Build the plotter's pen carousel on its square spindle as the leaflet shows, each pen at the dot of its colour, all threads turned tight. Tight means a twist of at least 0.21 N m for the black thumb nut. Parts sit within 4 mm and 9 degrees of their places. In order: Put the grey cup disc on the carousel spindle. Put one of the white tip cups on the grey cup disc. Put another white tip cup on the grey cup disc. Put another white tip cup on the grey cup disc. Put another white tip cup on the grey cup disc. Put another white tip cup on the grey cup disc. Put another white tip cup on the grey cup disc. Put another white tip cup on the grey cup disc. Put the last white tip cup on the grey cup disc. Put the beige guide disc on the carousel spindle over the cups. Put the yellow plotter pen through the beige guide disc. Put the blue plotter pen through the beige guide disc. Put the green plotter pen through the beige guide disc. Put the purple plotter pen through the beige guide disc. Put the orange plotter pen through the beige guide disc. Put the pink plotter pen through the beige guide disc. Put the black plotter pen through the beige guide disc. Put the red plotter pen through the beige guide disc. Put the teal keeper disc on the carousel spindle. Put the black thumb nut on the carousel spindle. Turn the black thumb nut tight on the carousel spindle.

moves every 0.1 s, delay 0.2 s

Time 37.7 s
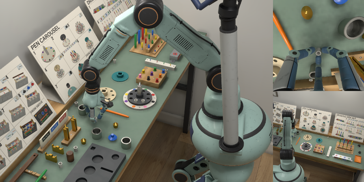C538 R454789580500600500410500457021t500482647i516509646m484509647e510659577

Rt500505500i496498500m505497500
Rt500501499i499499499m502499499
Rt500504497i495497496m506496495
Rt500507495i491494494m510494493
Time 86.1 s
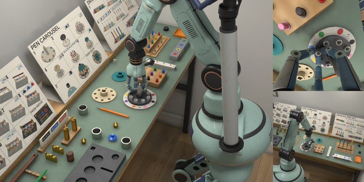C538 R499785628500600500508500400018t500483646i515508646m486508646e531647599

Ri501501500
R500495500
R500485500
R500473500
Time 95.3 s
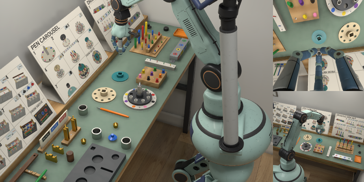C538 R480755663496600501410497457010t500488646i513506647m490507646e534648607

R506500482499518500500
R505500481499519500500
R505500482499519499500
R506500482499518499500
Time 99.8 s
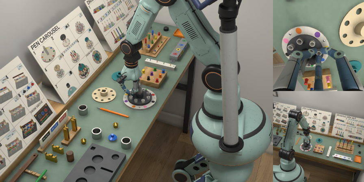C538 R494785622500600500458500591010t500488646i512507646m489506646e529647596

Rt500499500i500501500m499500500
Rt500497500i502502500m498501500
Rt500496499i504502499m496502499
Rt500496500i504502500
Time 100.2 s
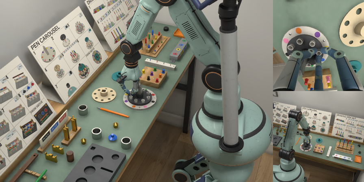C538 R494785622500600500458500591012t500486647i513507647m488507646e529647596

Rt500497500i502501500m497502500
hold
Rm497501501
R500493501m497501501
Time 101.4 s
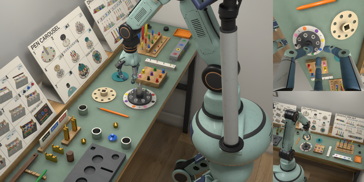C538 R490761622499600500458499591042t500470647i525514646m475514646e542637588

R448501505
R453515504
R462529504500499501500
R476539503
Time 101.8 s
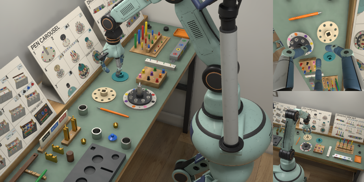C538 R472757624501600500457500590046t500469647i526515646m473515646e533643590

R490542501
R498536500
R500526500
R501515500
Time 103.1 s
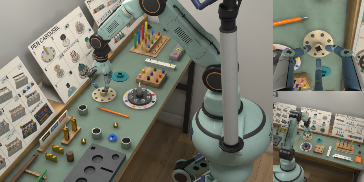C538 R461781625500600500456500590046t500469647i527515646m473515646e517657597

R500511500
hold
hold
Rt500505500i496498500m504498500
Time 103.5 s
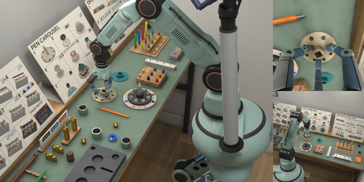C538 R461788625500600500456500590046t500469647i527515646m473515646e514661598

hold
Rt500505500i496498500
Rt500505500i496498500m504498500
Rt500505500i496498500m503498500
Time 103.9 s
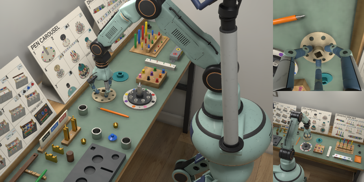C538 R461788625500600500456500590038t500473647i524513646m476514646e514661598

Rt500505500i496498500m503498500
Rt500505500i496498500m504498500
Rt500502499i497498499m502498499
Rt500507497i491494496m509495496
Rt500512494i485491492m515491492
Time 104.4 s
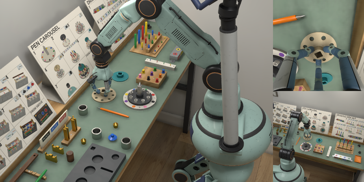C538 R461788625500600500456500590030t500478647i520512647m479512647e514661598

Rt500513494i484490491m516491492
hold
Ri485491492
hold
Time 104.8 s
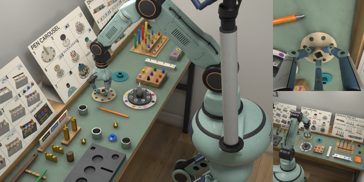C538 R461788625500600500456500590028t500479646i519511646m481512646e514661598

hold
R500490500
R500479500
R501467500
R501458500
R502452500499501500500
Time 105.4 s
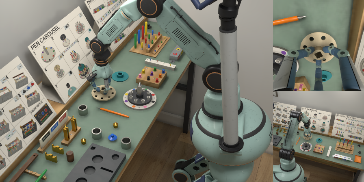C538 R461784625500600500456500590028t500479646i519511646m481512646e516659597

R506452499499503500500
R520457496500505500500
R536468493500507499500
R546481492500509499500
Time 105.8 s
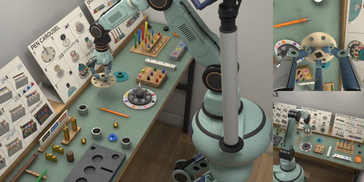C538 R463762625499600500459500591028t500479646i519511646m481512646e529646592

R550491491500509499500
R552499491500509499500
R551503491500509499500
R547507491499508500500
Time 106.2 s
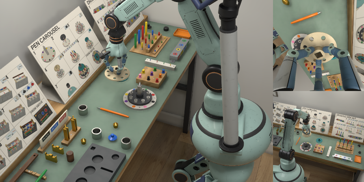C538 R480754622499600500469500595028t500479646i519511646m481512646e540638587

R539511492499507500500
R523515496500505499500
R509516499
R502510500500501499500
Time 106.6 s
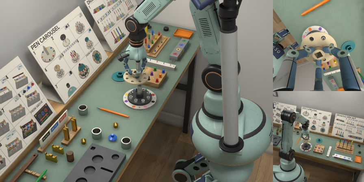C538 R500757618499600500481500598028t500479646i519511646m481512646e551633583

hold
R500500499
Ri484492492m514490493
hold
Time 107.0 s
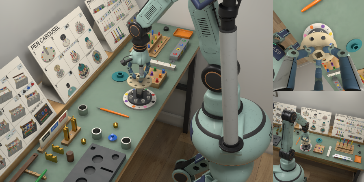C538 R503762618500600500483500599028t500479646i519511646m481512646e550633584

hold
R500501500
R500503500500502500500
R500505500
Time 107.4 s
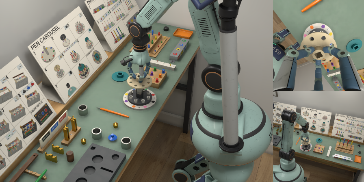C538 R503762618500600500483500599028t500479646i518511646m480511646e550633584

R500505500
R500505500
R500506499
R500506499
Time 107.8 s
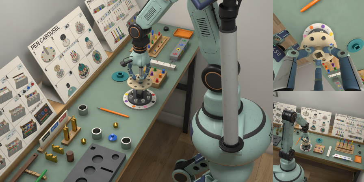C538 R503763618500600500485500599028t500479646i518511646m480511646e548634585

R500505500i485491493m515491493
R500505500
R500505500
R500505500
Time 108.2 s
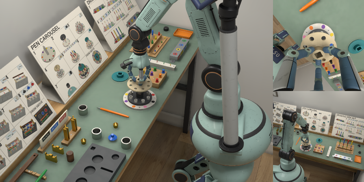C538 R503766618500600500485500599028t500479646i518511646m480511646e546635586

R500506500
R500506500
R500505500
R500504500
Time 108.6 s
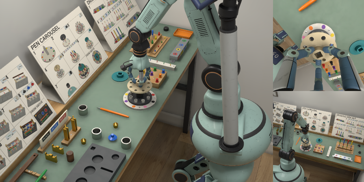C538 R503769618500600500485500599028t500479646i518511646m480511646e544636587

hold
hold
hold
R500505500i485490492m515492493
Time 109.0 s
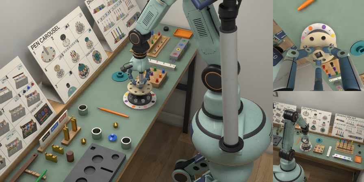C538 R503770618500600500485500599028t500479646i518511646m480511646e544636588

R500512500
R500516500
R499516500
R500513500
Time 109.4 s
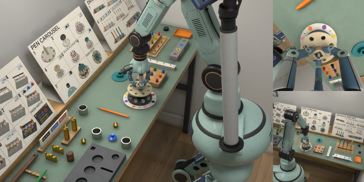C538 R503774618500600500485500599028t500479646i519511646m481512646e542637589

R500509500
hold
hold
R500500500
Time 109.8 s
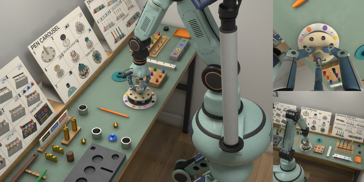C538 R503779618500600500485500599027t500479646i519511646m481512646e538640591

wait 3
Rt500510496i487492494m513492494
Rt500504499i494497498m505497498
Rt500499500i501500500m499500500
Rt500497500i502501500m498501500
Rt500496500i504502500m496502500
Rt500492500i507504500m493504500
hold
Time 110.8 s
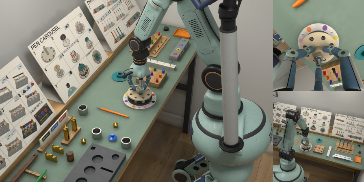C538 R503778618500600500485500599033t500476647i521512647m478513646e538640591

Rm497502500
hold
R500493500
R500483500t500504500i497498500m502499500
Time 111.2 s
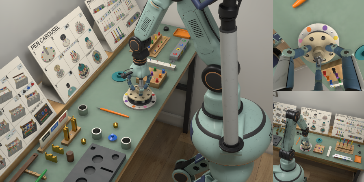C538 R503779618500600500485500599046t500469647i527515647m473516646e538640591

R500472501t500512500i489494500m509494500
R501463504t500512500m509494500
R502462517t500505500i495497500m509495500
R504467532t500503500i496498500m504498500
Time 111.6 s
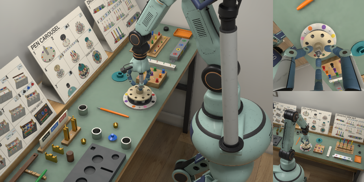C538 R503767618500600500485500599029t500479647i520511647m479512646e546635586

R505478544i498499500m501500500
R505489550t500506498i493496497m504498498
R505497552500501499500t500502499i497498498m502499499
R506502553t500499500i500500501m501499500
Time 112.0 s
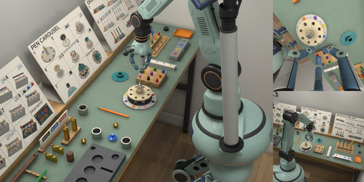C538 R505757635500600499485500599021t500482646i515509646m483510646e549635589

R505510550t500498501i502501501m500500501
R505519547i502501501
R504529534
R502536519
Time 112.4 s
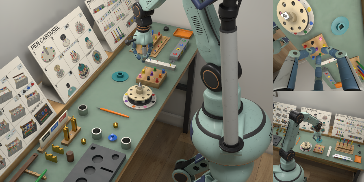C538 R507759655500600499486501599020t500482646i515509646m484509646e545639599

R500533507
R500524501
R500513499
hold
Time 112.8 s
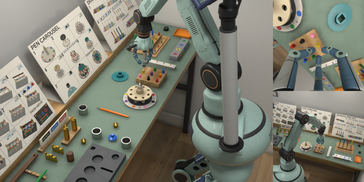C538 R508774663500600499486501599020t500482647i515509646m485509646e539648612

hold
hold
hold
R500508499
R500516499
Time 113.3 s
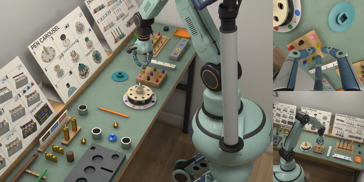C538 R508775662500600500486500599020t500482647i515509646m485509646e539648612

R500518499
R500515500
R500508500
R500503500
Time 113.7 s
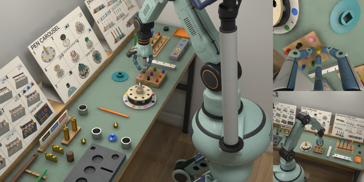C538 R508781662500600500486501599020t500482647i515509646m485509646e537651614

hold
R500500500t500505500i496498500m504498500
hold
Rt500505500i496498500m504498500
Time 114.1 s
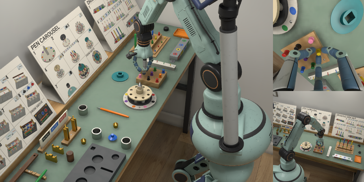C538 R508783662500600500486500599018t500483647i515509646m485509646e536652615

Rt500505500i496498500m504498500
Rt500505500i496498500m504498500
Rt500501500i499499500m500499500
Rt500503498i495497497m504497497
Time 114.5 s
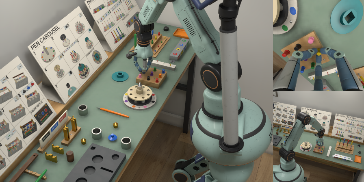C538 R508783662500600500486500599010t500488647i511507647m489507647e536652615

Rt500506496i491495494m509494494
Rt500509495i489493493m511493493
Ri490494494m510494494
hold
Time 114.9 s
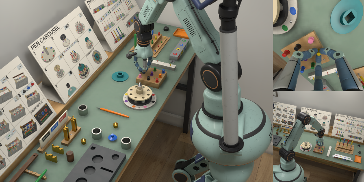C538 R508783662500600500486500599007t500489646i510506646m490506646e536652615

hold
R500490500
R500479500
R500468500
R500459499
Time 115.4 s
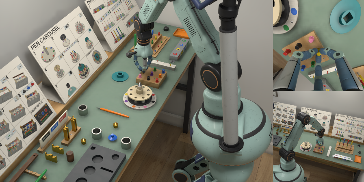C538 R508778662500600500486500599007t500489646i510506646m490506646e538650613

R500452498
R498452493500500500500
R493458480
R488469466
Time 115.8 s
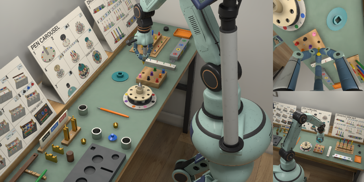C538 R507759661500600500486500599007t500489646i510506646m490506646e544641603

R484482457
R482492453
R482500451499499500500
R483506452
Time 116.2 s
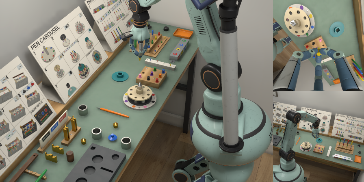C538 R501749643500600501486499599007t500489646i510506646m490506646e549635591

R484517457
R486529463
R491538477
R496539492
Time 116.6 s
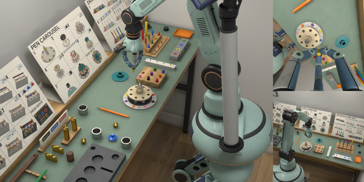C538 R495754626500600501485499599007t500489646i510506646m490506646e548634586

R499533498
R500522500
R501511500
R501504500
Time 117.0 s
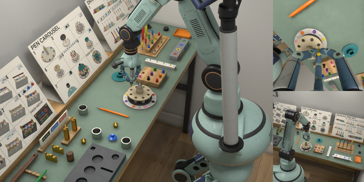C538 R493770622500600500485500599007t500489646i510506646m490506646e538640591

hold
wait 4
R499502500
R499504500
R500505500
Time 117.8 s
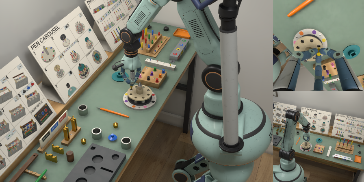C538 R493771622500600500485500599007t500489646i510506646m490506646e538640591

R500505500
R500505500
R500505500
R500505500
